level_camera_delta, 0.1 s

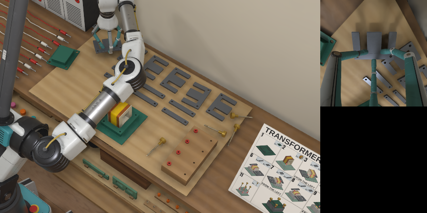R -130 1496 1409, 0 100 1, 97 0 -26, 31, tips 0 -24 197, 23 15 198, -12 8 196. Base. Camera 2343, 5 80 59, 100 -6 0

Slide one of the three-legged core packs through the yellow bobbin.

R496494461500537500536t500551475i439460460m552468462 B500500500
